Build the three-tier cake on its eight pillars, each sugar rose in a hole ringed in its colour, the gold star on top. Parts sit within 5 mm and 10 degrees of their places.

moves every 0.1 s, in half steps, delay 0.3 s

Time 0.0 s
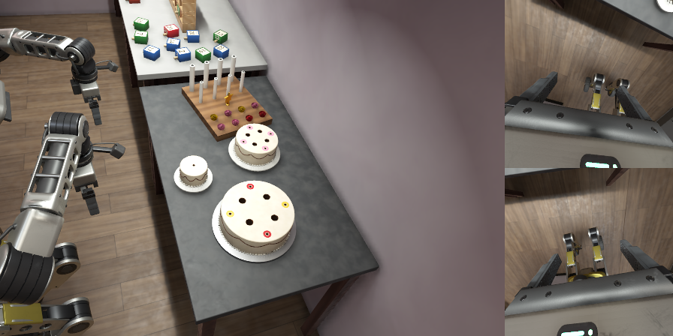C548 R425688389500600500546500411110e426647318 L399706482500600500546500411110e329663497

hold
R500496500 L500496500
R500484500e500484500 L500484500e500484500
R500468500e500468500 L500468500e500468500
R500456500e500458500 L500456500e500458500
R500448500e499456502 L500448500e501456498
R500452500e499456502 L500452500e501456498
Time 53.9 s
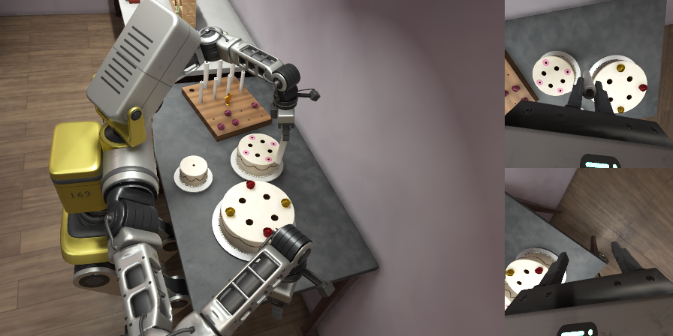C548 R545697336513599495465500406080e486664293 L554693457521598498491500400020e490649508

L498524391499512499500
L494530395499510499500
L491536404499506501500
L491538431
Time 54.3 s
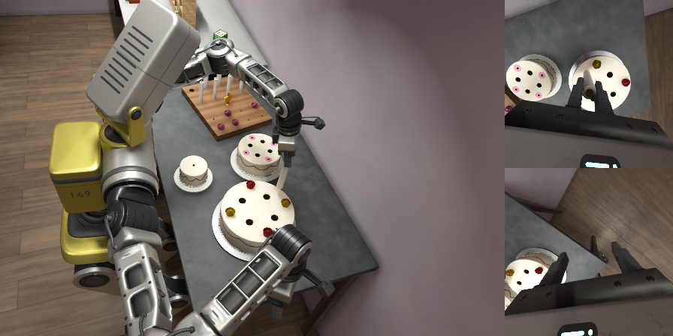C548 R545698336513599495465500406080e486663293 L554698434521598496481500402020e498650492

L494536456500502500500
L496524482
hold
hold
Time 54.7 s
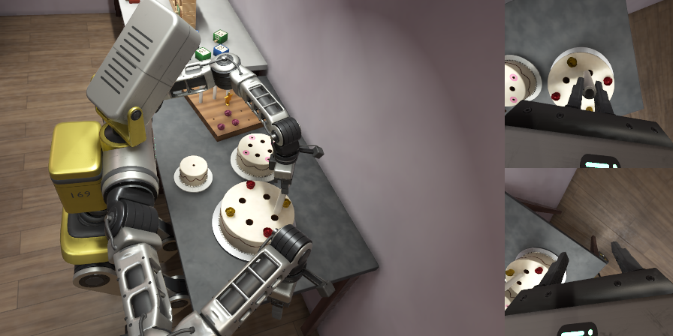C548 R545698336513599495465500406080e486663293 L552706418520598496478500402020e502653481

hold
hold
L499504499
L499510499
L497518500
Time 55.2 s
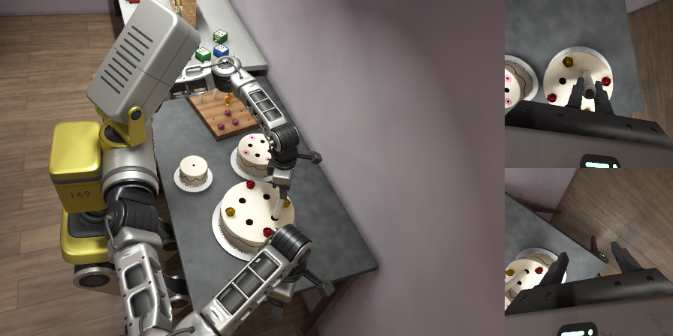C548 R545698336513599495465500406080e486664293 L552707418520598495477500403020e502654481

L497528500
L500548500
L500568500
L500584500
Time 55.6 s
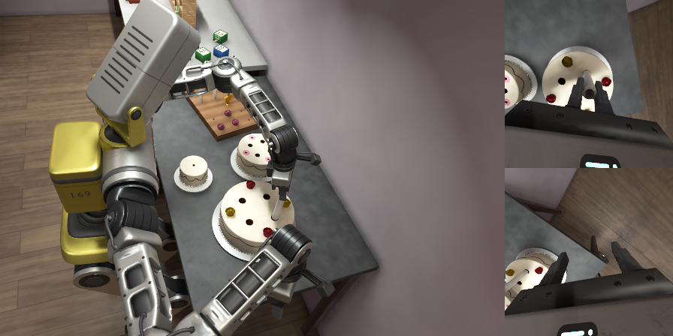C548 R545697336513599495465500406080e486664293 L552710417520598495477500403020e503655481

L501586501e506536500
L500576500e504532499
L500562500e504526496
L500540500
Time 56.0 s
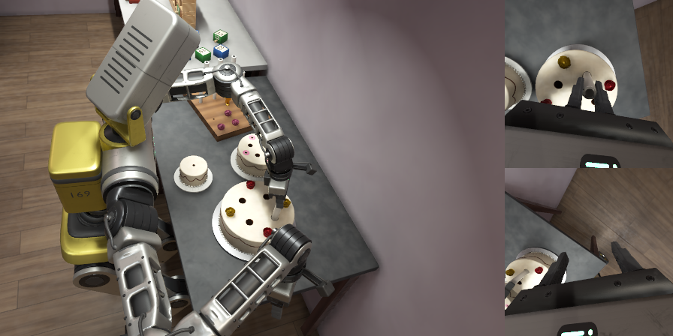C548 R545697336513599495465500406080e486664293 L552722417520598496478500403020e504662481

L500520500
L500512500
L500502500
L500500500
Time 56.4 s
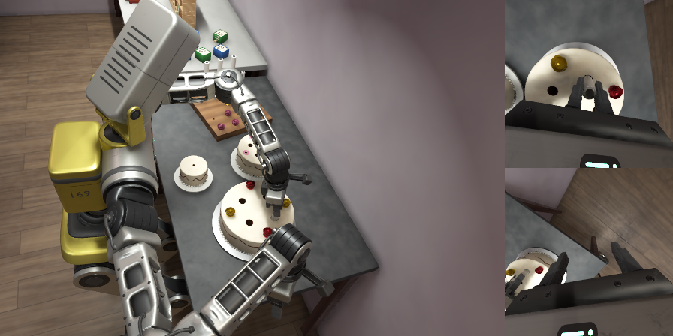C548 R545697336514599495465500406080e486663293 L552730417521598495478500403020e504664481

hold
L500500500
hold
L500500500500500500515
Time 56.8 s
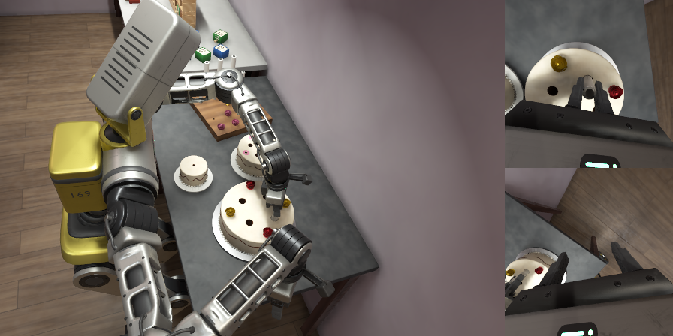C548 R545697336513599495465500406080e486664293 L552730417520598495478500403020e504664481

hold
hold
hold
L500496500
L500478500
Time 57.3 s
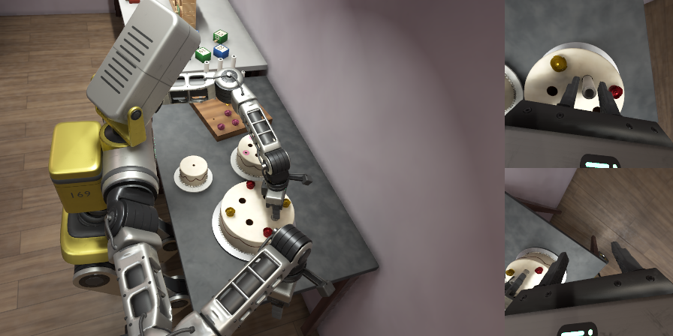C548 R545697336513599495465500406080e486664293 L552730417520598495477500403035e504664481

L500456500
L501442501
L498442507
L488454531500498500500
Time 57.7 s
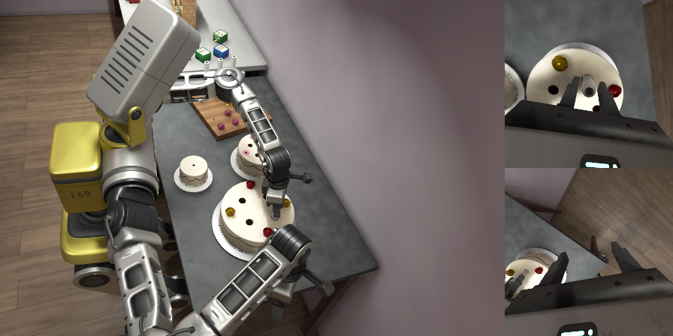C548 R545697336513599495465500406080e486663293 L552725417520598495478500403035e504661481

L475470560500498500504
L466480586500494500500
L461486598500490500500
L460488605500486500500
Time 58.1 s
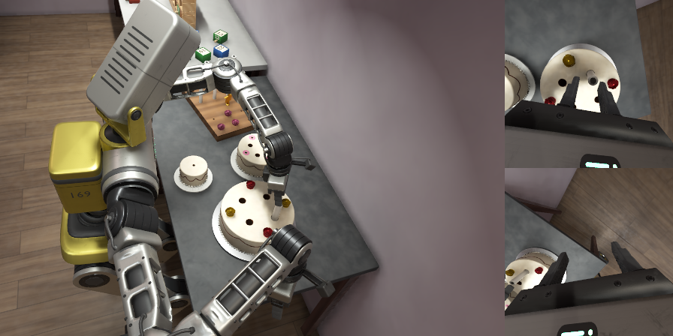C548 R545698336513599495465500406080e486664293 L549715424521598496478500402039e501656488

L458492607500484503500
L458494607500480503500
L458494607501478501500e433494581
L458494607500476500500e428494575
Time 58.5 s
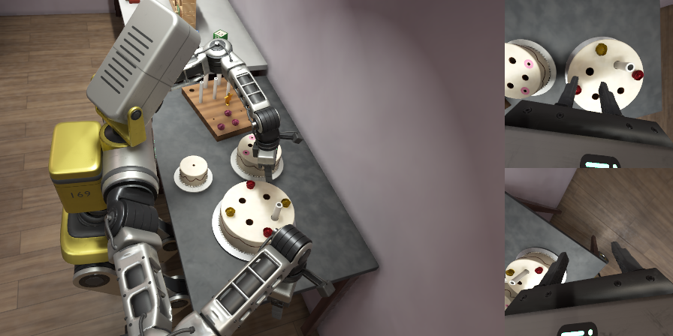C548 R545698336513599495465500406080e486664293 L540712448521598497489500401039e492654509

L458494607500474500500
L458496607501470501500
L458496607501468501500
L458496607501468501500
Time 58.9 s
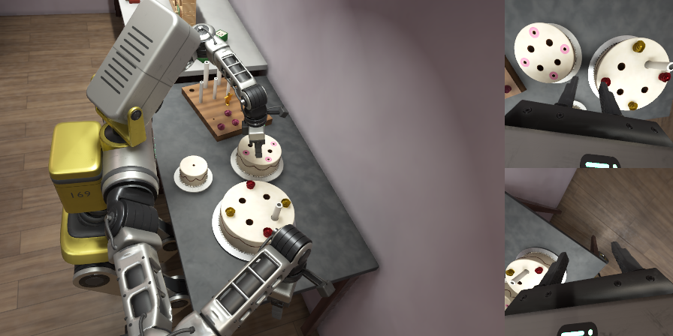C548 R545697336513599495465500406080e486663293 L531711471521598501508499400039e476654525

L457496608501466501500
L458498607501466501500
L458498607500466500500e415516529
L458498607500464500500
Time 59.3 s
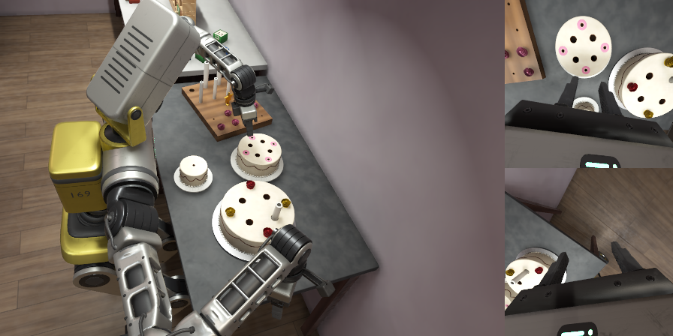C548 R545698336513599495465500406080e486663292 L523710491520598506529500404039e459657537

L458498607500464500500
L458500607501464501500
L456500607501464501500
L457500605501466501500
